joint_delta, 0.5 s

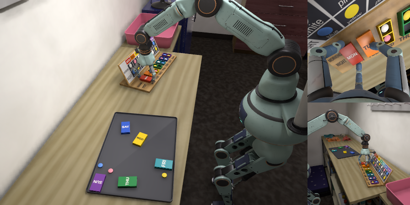R joints 10 47 74 -8 52 157, 575 -138 42, -4 -13 -99, -95 -31 7, 73, tips 0 -47 147, 33 19 146, -41 25 147. Torso joints 272. Base. Camera 305 907 741, 17 -75 -64, -98 -22 0

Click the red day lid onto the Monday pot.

R501501500502499498526t500491500i519510501m494503500
